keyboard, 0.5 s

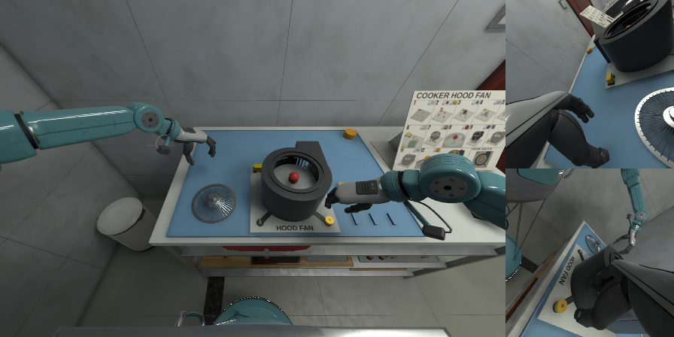R 239 424 227, 4 99 17, -96 0 27, 20, tips 16 22 124, 16 71 125, 6 44 74. L -183 429 430, 0 100 0, -78 0 -63, 60, tips 15 -9 124, 24 -84 125, 7 -84 125. Base. Head 0 49. Camera 1333, 0 75 66, 100 0 0

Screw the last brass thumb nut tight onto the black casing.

R> d54 r18 w81 k5 e19 j2 L> x1
